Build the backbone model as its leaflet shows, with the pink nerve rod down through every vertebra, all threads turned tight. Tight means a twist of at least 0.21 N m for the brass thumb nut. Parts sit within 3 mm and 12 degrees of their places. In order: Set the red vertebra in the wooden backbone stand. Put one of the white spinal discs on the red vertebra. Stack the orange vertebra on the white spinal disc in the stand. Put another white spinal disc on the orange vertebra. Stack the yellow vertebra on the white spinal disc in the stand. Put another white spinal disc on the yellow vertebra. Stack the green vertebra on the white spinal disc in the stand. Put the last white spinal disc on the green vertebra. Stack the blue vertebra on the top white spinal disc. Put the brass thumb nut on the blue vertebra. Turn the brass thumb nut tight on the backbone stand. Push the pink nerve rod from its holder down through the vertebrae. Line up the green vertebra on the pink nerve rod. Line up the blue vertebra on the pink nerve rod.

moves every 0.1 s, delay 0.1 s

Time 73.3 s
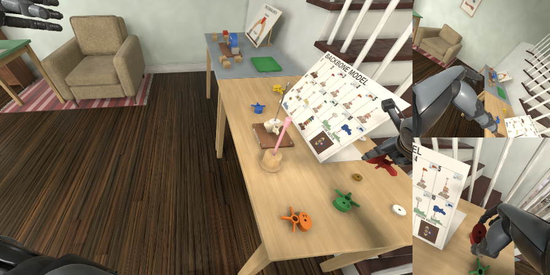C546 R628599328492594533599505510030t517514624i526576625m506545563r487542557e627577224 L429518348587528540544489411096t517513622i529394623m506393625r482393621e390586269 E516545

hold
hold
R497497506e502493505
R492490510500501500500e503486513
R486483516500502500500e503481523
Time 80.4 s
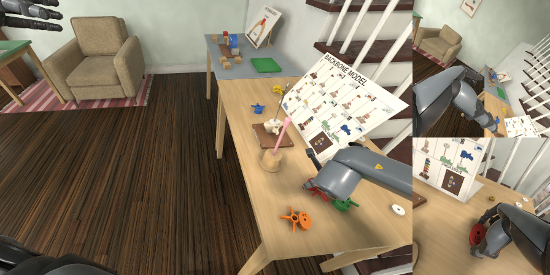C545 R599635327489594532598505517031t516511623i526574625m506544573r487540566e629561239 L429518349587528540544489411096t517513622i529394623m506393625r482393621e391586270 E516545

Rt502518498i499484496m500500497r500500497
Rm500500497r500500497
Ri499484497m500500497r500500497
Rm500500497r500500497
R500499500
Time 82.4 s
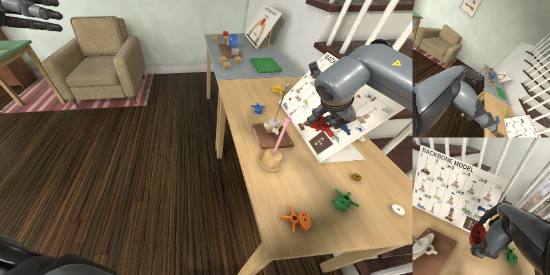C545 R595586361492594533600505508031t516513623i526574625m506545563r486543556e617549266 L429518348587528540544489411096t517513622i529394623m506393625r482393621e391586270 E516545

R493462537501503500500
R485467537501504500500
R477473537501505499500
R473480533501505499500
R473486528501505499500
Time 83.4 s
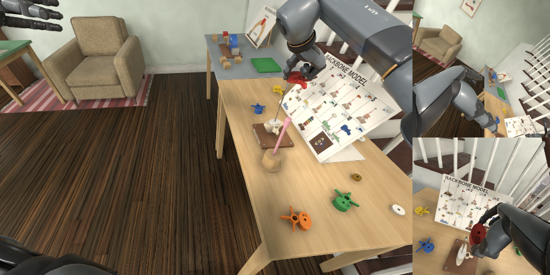C545 R579567387496594533600505495031t516513623i526574625m506545563r486543556e585537289 L429518348587528540544489411096t517513622i529394623m506393625r482393621e391586270 E516545

Rt504516498i498483496
hold
hold
R499501505
R498503511
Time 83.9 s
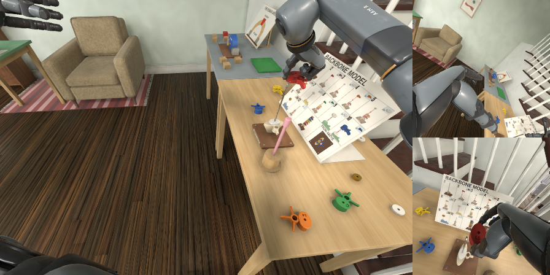C545 R579567388496594534600505496031t517512623i526574625m506545563r486543556e584537289 L429518349587528540544490411096t517513622i529394623m506393625r482393621e391586271 E516545

R498505513
R498505512
R499505507
R500505502
R501506500
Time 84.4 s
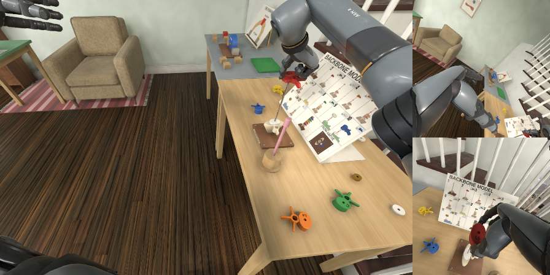C545 R578570393496594533600505495031t517512623i526574625m506545563r486543556e576537291 L429518349587528540544489411096t517513622i529394623m506393625r482393621e391586270 E516545

R500506500
R500505500
R499505500
hold
hold
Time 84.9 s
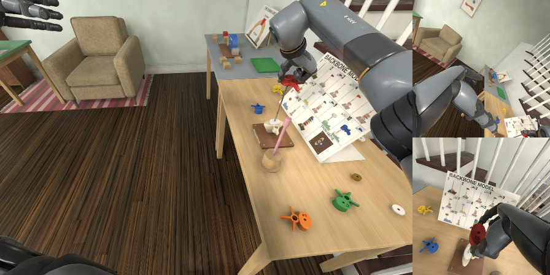C545 R578573393497594534600505496031t517512623i526574625m506545563r486543556e577539292 L429518349587528540544489411096t517513622i529394623m506393625r482393621e391586270 E516545

hold
R500507499
R500517499
R500525500499501500500
R500534499499502500500
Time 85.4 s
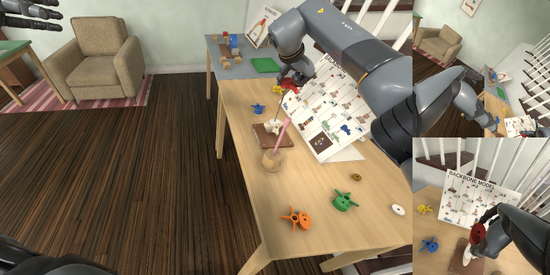C545 R578578393497594534600505495030t519513623i526573625m506545563r486543556e578541292 L429517349587528540544490411096t517513622i529394623m506393625r482393621e391586271 E516545

R500543500499502500500
R499556500498503501500t499516498
R502504505500500500500
R502504506
R502505504
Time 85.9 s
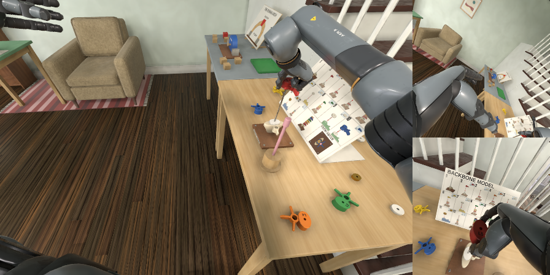C545 R579579393500594535600502494030t516512623i526571625m506545563r486543556e577541292 L429518349587528540544489411096t517513622i529394623m506393625r482393621e391586270 E516545

hold
hold
hold
R501503502
hold
R501502501500500501500
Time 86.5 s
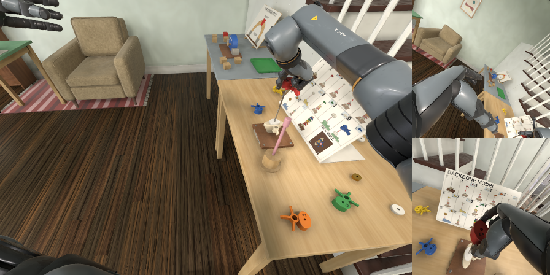C545 R579579393500594535600502494030t516512623i526571625m506545563r486543556e578542292 L429518349587528540544490411096t517513622i529394623m506393625r482393621e391586271 E516545

R501502501499500499500
R500501502497500497500
R500501502495500495500
R500501502494500494500
R500497501495500495500
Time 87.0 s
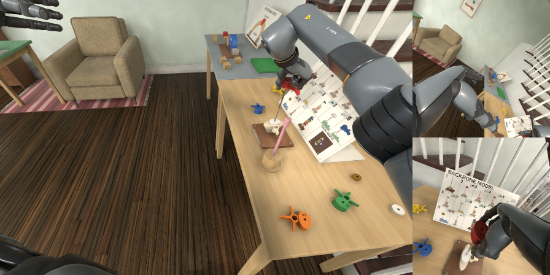C545 R579579393506596528600496494029t515513623i526571625m506545563r486543556e569540294 L429518349587528540544490411096t517513622i529394623m506393625r482393621e391586271 E516545

R501493501497500497500
R501489500499500498500
R501487500
R501487500
R500489500
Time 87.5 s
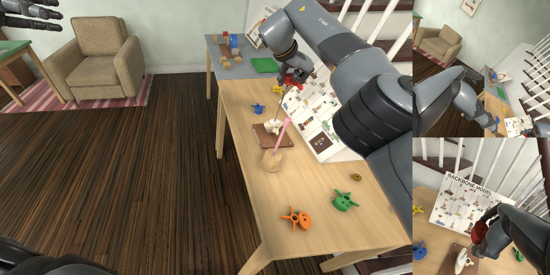C545 R579574393509596525600492494029t515513623i526572625m506545563r486543556e563536294 L429518349587528540544489411096t517513622i529394623m506393625r482393621e391586270 E516545

R500493500
R500496500
hold
hold
hold
R500495496
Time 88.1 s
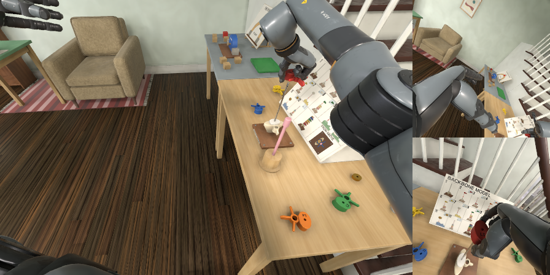C545 R579572393509596525600492494029t515513623i526572625m506545563r486543556e561535293 L429518348587528540544489411096t517513622i529394623m506393625r482393621e391586270 E516545

R502492490
R508499482501500501500
R513511474500500503500e557505488
R518521466
R520525461499501503500
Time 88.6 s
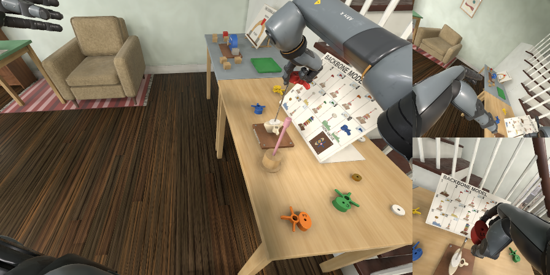C545 R583573384507596526600494494029t515513623i526572625m506545563r486543556e587538288 L429518348587528540544489411096t517513622i529394623m506393625r482393621e391586270 E516545

R521526458500501504500
R521525457500500504500
R521525457499500504500
R521525458499500504500
R518528459499501504500
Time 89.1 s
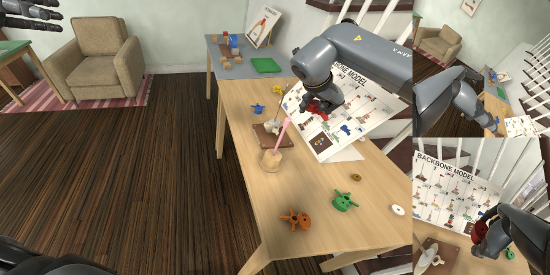C545 R594588361502596527600499494029t515513623i526572625m506545563r486543556e613544270 L429518349587528540544489411096t517513622i529394623m506393625r482393621e391586270 E516545

R514531460499501503500
R508535463499500502500t504516499
R502538466499500502500
R495542471
R489543475499501501500
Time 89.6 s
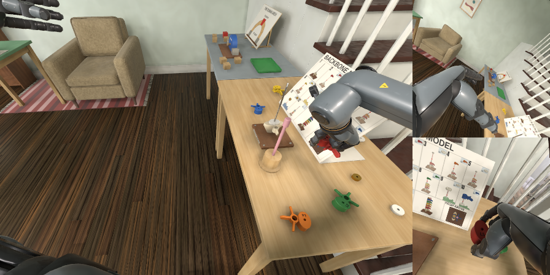C545 R599607341498596527600503494029t516513623i526572625m506545563r486543556e623550256 L429518349587528540544489411096t517513622i529394623m506393625r482393621e391586270 E516545

R488539479
R489533483
R491524488
R494515492
R497507496
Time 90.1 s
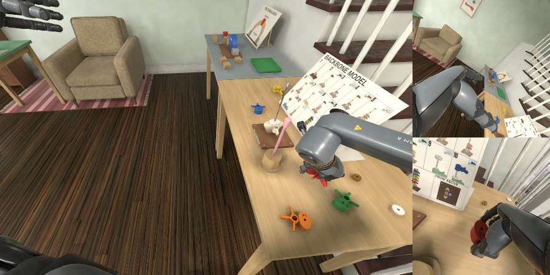C545 R593625332498597526600504493029t517513623i526572625m506545563r486543556e623556255 L429518349587528540544489411096t517513622i529394623m506393625r482393621e391586270 E516545

hold
hold
hold
hold
R500505500
R500511500
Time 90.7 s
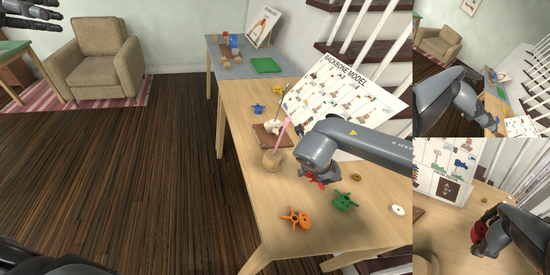C545 R593627331498597526600504493029t517513623i526572625m506545563r486543556e623557256 L429518349587528540544489411096t517513622i529394623m506393625r482393621e391586270 E516545

R500515499
R500516499
R500513500
R500509500
R500507500
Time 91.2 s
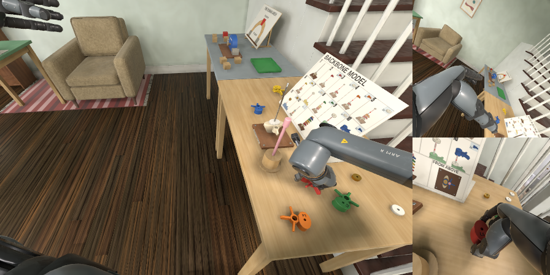C545 R593634331498597526600504493029t517513623i526572625m506545563r486543556e622560256 L429518349587528540544489411096t517513622i529394623m506393625r482393621e391586270 E516545

R500506500t501512499i499489498
Rt501504500i500496500
Rt500499500i500501500
Rt500498500
Rt500498500i500501500
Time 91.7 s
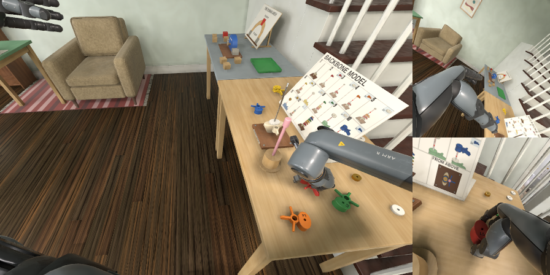C545 R593636331498597526600504493032t516511623i526574625m506545563r486543556e622561257 L429518349587528540544489411096t517513622i529394623m506393625r482393621e391586270 E516545

Rt500498500i500502500
Rt501495500i501507500m500499502r500499502
Rt500492500i501513500m500499506r500499505
Rm500498507r500499505
Rt500498500i501507500m500499507r500499505
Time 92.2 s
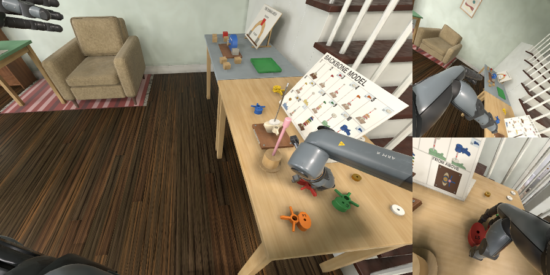C545 R593636331498597526600504493044t516504624i527585625m506544568r487542560e622561257 L429518349587528540544489411096t517513622i529394623m506393625r482393621e391586270 E516545

Rt500502500i500501500m500500506r500499505
Rr500499505
Rm500500503
hold
Rm500500501
hold
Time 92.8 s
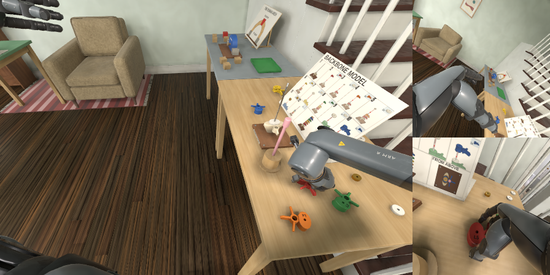C545 R593636331498597526600504493043t517506624i527587625m506543575r487541566e622561257 L429518349587528540544489411096t517513622i529394623m506393625r482393621e391586270 E516545

R499500500502498501500
R499500501503495501500
R500499501504494501500
R500499501504494501500
R499499501504494501500
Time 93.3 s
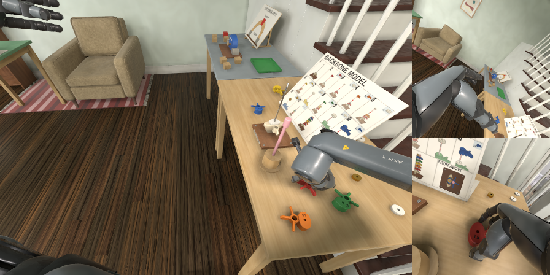C545 R593636332494595531600505502043t517506624i527587625m506544575r487541566e624560254 L429518349587528540544489411096t517513622i529394623m506393625r482393621e391586270 E516545

R500499501503495500500
R499500500502497500500
R500500500
hold
Rt500502500i500499500
Rt500504500i499497500
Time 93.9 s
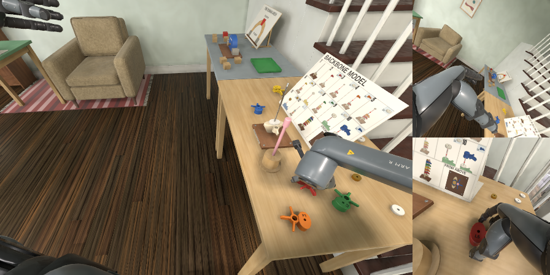C545 R593635332493594533600505507042t517506624i527586625m506544575r487541566e625559252 L429518349587528540544489411096t517513622i529394623m506393625r482393621e391586270 E516545

hold
Rt500503500i499496500
Rt500503500i499496500
hold
Rt500503500i499496500
Rt500503500i499495500
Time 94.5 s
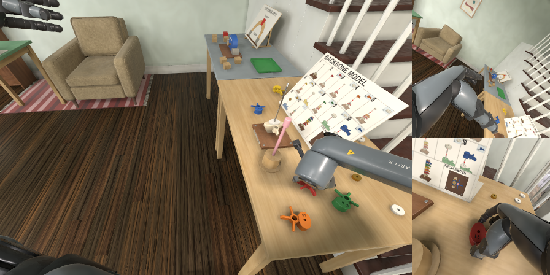C545 R593635333493594533600505507034t517511624i527580625m506544575r487541566e625559252 L429518349587528540544489411096t517513622i529394623m506393625r482393621e391586270 E516545

hold
Rt500503500i499495500
Ri500496499
Rt501509499i499490498m500500497r500500498
Rt501515498i499485497r500500497
Rt502516498i499485497m500500497
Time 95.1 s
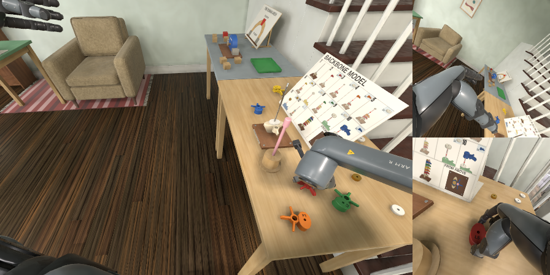C545 R593635333493594533600505507031t516513624i526576625m506544574r487541565e625559252 L429518349587528540544489411096t517513622i529394623m506393625r482393621e391586270 E516545

Rt502517498i499483497m500500497r500500497
Rm500500497r500500497
Rm500500497
Rm500500497r500500497
hold
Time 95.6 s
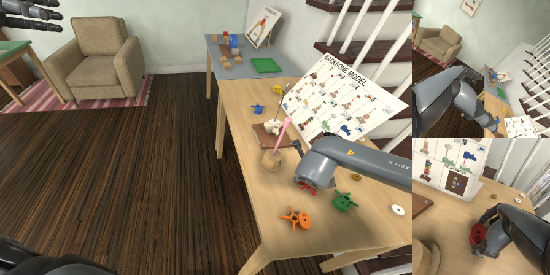C545 R593635333493594533600505507029t515514623i526576625m506544569r487541561e625559252 L429518349587528540544489411096t517513622i529394623m506393625r482393621e391586270 E516545

R500499500m500500497r500501497
R500495500
R500490500m500500497r500501498
R500485500
R500480501
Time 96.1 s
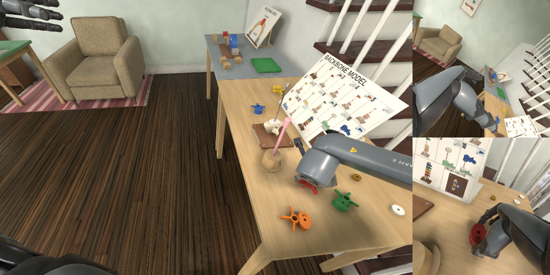C545 R593632332493594533600505507029t515514623i526575625m506544565r487542557e625557251 L429518349587528540544489411096t517513622i529394623m506393625r482393621e391586270 E516545

R501474504t504517498m500501499r500501499
R501469509
R500465519500501500500
R500463528500502500500
R500462532
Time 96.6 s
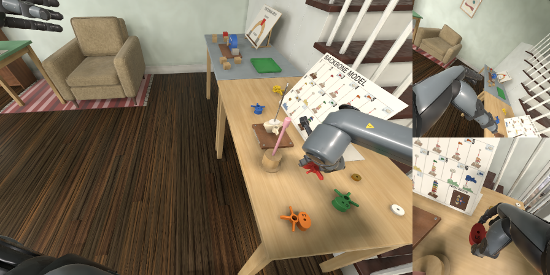C545 R593614340493594534600506505030t516514623i526575625m506545564r486543556e624551254 L429518349587528540544490411096t517513622i529394623m506393625r482393621e391586270 E516545

R500462533500502500500
R501462533
R501461534501502499500
R501461533
R500461533500502500500
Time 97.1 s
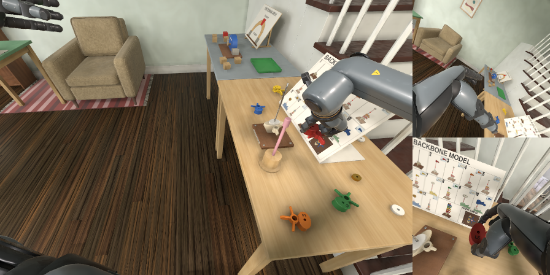C545 R593593358494594534600505502030t516514623i526575625m506545564r486543556e616545266 L429518348587528540544489411096t517513622i529394623m506393625r482393621e391586270 E516545

R500461534500502500500
R499462534501502499500
R492466535501502499500
R484471535501503499500
R478480531501503499500
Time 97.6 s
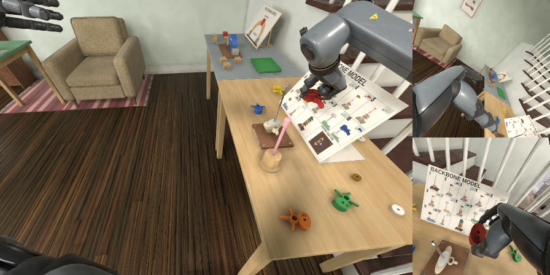C545 R589573377496594533600506497030t516514623i526576625m506545564r486543556e600538281 L429518348587528540544490411096t517513622i529394623m506393625r482393621e391586270 E516545

R477487525501503500500
R483492518
R489495511501502499500
R495498505
R498499502
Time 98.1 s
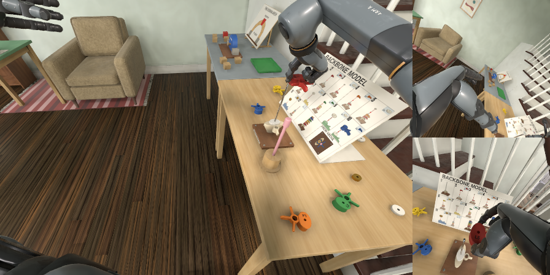C545 R581569386497594534600505493030t516514623i526575625m506545564r486543556e586535288 L429518348587528540544489411096t517513622i529394623m506393625r482393621e391586270 E516545

hold
hold
hold
hold
R497500505
R495500510
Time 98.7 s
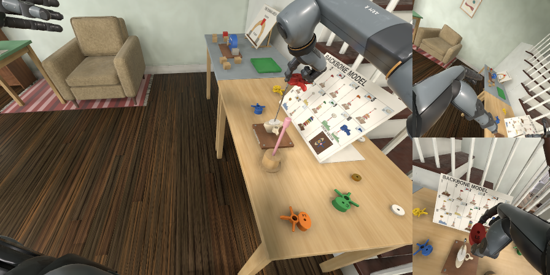C545 R581569387497594534600505493030t516514623i526576625m506545564r486543556e584535289 L429518349587528540544490411096t517513622i529394623m506393625r482393621e391586270 E516545

R493501513
R494502512499500500500
R496503507
R498504503
R500505500
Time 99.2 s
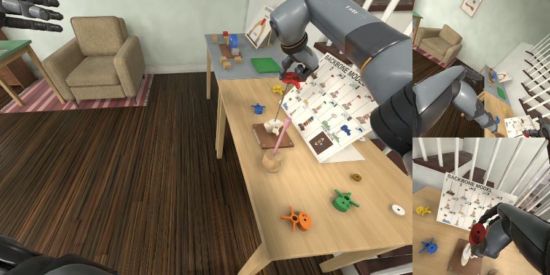C545 R578570392497594533600505493030t516514623i526576625m506545564r486543556e574535292 L429518349587528540544489411096t517513622i529394623m506393625r482393621e391586270 E516545

R501506499
R501505500
R500505500
hold
hold
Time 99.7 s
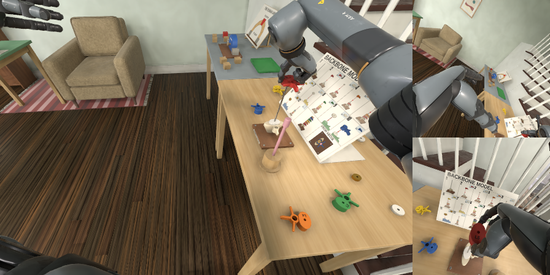C545 R578573392497594533600505493030t516514623i526576625m506545564r486543556e575537292 L429518349587528540544489411096t517513622i529394623m506393625r482393621e391586270 E516545

hold
hold
R500502500
R500505500
R500506500
R500505499
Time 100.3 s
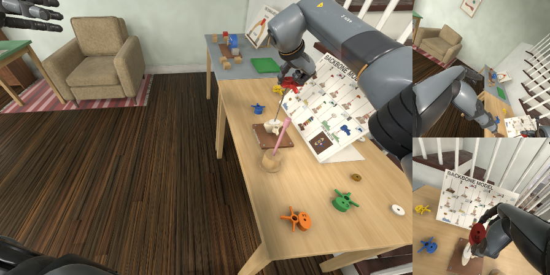C545 R578575392497594533600505493030t516514623i526576625m506545564r486543556e576537292 L429518348587528540544489411096t517513622i529394623m506393625r482393621e391586270 E516545

R500505499
R500506500
R500506500
R500506500
R500506500
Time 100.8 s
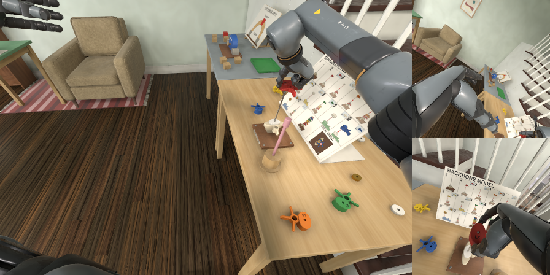C545 R578578392497594533600505493030t516514623i526576625m506545564r486543556e576539292 L429518349587528540544489411096t517513622i529394623m506393625r482393621e391586270 E516545

R500505499
R500502499
hold
hold
R499503500
R500508500
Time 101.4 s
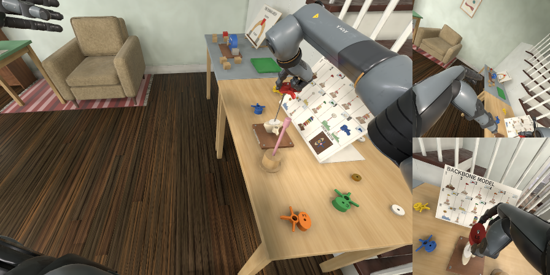C545 R578580392497594533600505493030t516514624i526576625m506545564r486543556e577540292 L429518349587528540544489411096t517513622i529394623m506393625r482393621e391586270 E516545

R500511499
R500512499
R500513500
R499513500
R500514499
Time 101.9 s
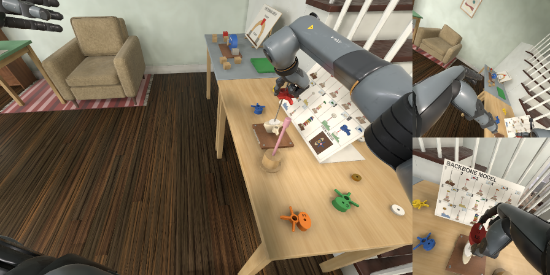C545 R578587392497594533600505493030t517514624i526576625m506545564r486543556e577543292 L429518348587528540544489411096t517513622i529394623m506393625r482393621e391586270 E516545

R500517499500500501500
R500519499
R499518500
R499518499500501500500
R500519499
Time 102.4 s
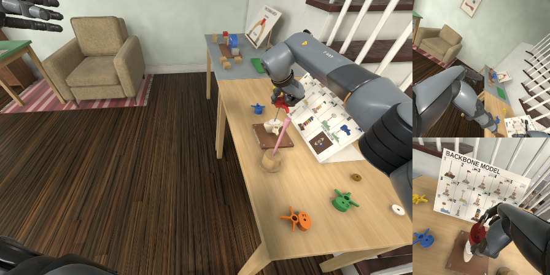C545 R578597392497594533600506492030t517514624i526576625m506545564r486543556e577548292 L429518348587528540544489411096t517513622i529394623m506393625r482393621e391586270 E516545

R499519499
R499519499
R500518499500501500500
R499518499
R499518499
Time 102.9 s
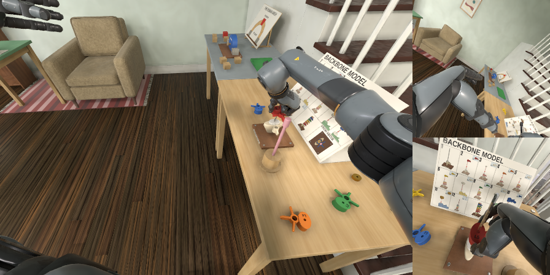C545 R578608392497594533599506491030t517514624i526576625m506545564r486543556e576552292 L429518348587528540544489411096t517513622i529394623m506393625r482393621e391586270 E516545

R500517499
R499514499
R499511499
R499509499500501500500
R499507499t501516497
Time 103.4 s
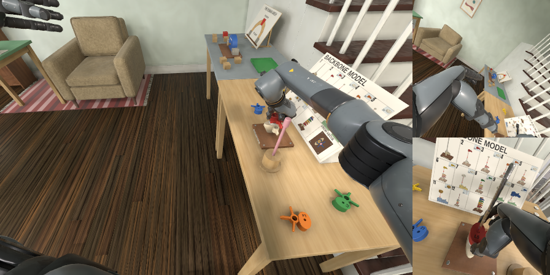C545 R578615392498594533599506490030t518514624i526576625m506545564r486543556e573556293 L429518348587528540544489411096t517513622i529394623m506393625r482393621e391586270 E516545

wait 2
R500500499
hold
Rt501516498
Rt500511500i499489499
Rt500500502i500502502m500499503r500499502
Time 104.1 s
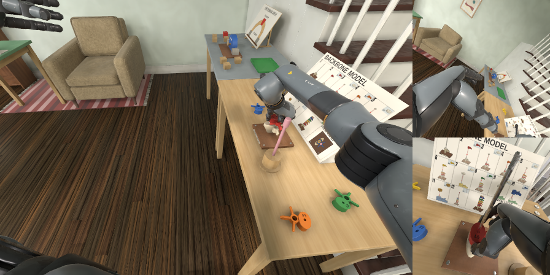C545 R578617392498594533599506490030t517514623i526576625m506545564r486543556e573556293 L429518348587528540544489411096t517513622i529394623m506393625r482393621e391586270 E516545

Rt500486501i502516501m500500506r500499505
Rt500477499i502527498m500501508r500500506
Rt500477498i502524497m500501507r500500507
Rt500484497m500500505r500499505
R500499500t500492498i500505499m500499504r500499504
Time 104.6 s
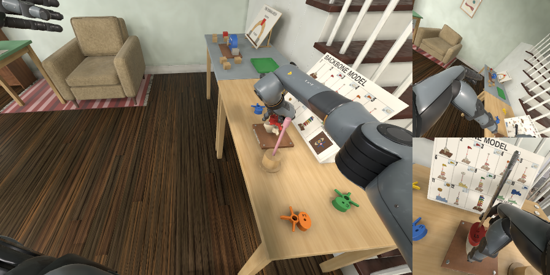C545 R578617392498594533599506490065t517492623i529603625m506545572r487542563e573556293 L429518348587528540544489411096t517513622i529394623m506393625r482393621e391586270 E516545

Rm500499502r500499502
hold
Rr500499501
R500496497
R500491493e518500495
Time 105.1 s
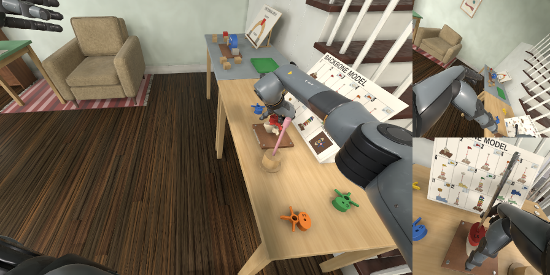C545 R578616392498594533599506490070t517487622i529603624m506544575r487540567e574556292 L429518348587528540544489411096t517513622i529394623m506393625r482393621e391586270 E516545

R501484486500500499500
R502479478
R508473477501499500500
R516466483503497500500
R524462494504495501500
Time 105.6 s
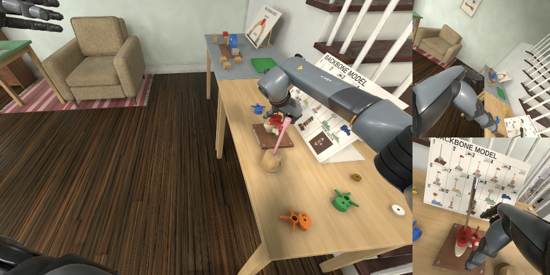C545 R580605383498594535600505492070t517487622i529603624m506544575r487540567e593551286 L429518349587528540544489411096t517513622i529394623m506393625r482393621e391586270 E516545

R530462506506493501500
R528462502508491502500
R521461485510490503500
R513463468510489504500
R505466458509489504500
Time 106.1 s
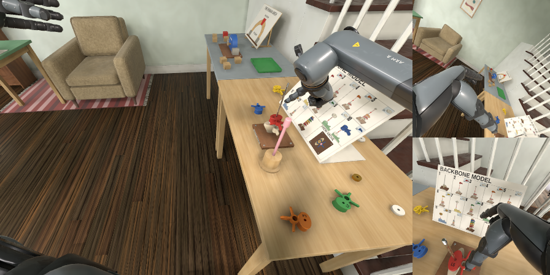C545 R593583379489587548599508509070t517487622i529603624m506544575r487540567e613544270 L429518349587528540544489411096t517513622i529394623m506393625r482393621e391586270 E516545

R500469454509490504500
R498471454509491505500
R498471455508490505500
R499471455508490504500
R500471455508490504500
